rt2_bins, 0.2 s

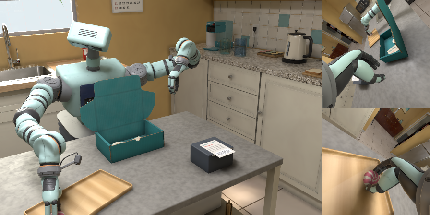R 772 -381 19, 0 0 -100, 90 -43 0, 42, tips 13 12 104, 18 67 105, 3 67 105. L 459 243 206, 0 0 -100, -51 86 0, 26, tips 13 -20 104, 18 -58 105, 3 -58 105. Base. Camera 1549 -487 605, -80 49 -34, 53 85 -3

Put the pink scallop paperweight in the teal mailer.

0 128 128 135 128 128 128 167 128 128 128 128 128 128 128 128 128 128 128 128 128 128 128 173 128 128 128 128 128 128 128 128 128 128 128 128
